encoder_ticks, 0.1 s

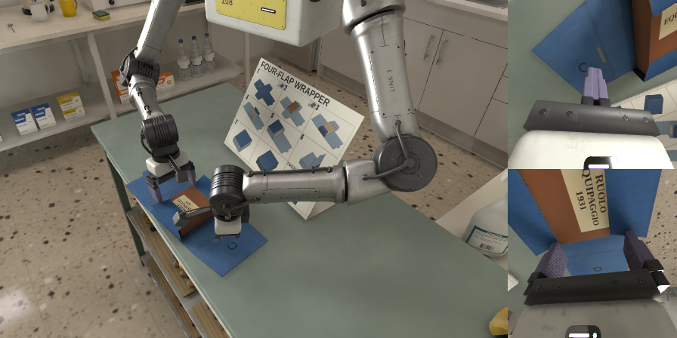R joints 21 24 -62 105 30 -88 -18, 345 -57 55, 2 10 -99, 99 -16 1, 94. L joints 27 39 -63 103 55 -77 8, 375 155 64, -12 -23 -97, -69 -68 25, 0. Torso joints 522. Base. Camera 774 564 719, -60 -48 -64, -62 78 -1
2282,2316,1338,3245,2394,1050,1844,94,2359,2487,1337,3221,2679,1175,2139,0,522,0,0,2048

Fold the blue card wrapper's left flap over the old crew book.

2279,2315,1335,3239,2394,1051,1843,94,2325,2521,1349,3254,2630,1167,2246,0,522,0,0,2048
